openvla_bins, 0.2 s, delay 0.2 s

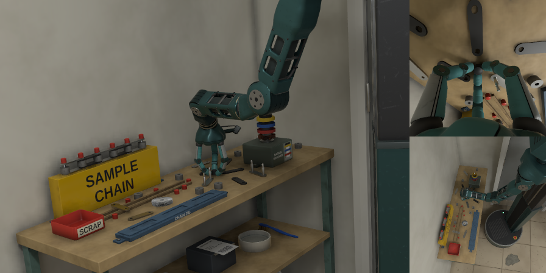R 27 108 1944, 9 97 23, -19 24 -95, 17, tips 0 -18 151, 16 9 152, -13 7 151. Base. Camera 571, -8 -97 -23

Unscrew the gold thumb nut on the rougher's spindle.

130 105 125 129 142 132 77 128 126 128 129 129 128 126 129 128 128 128 128
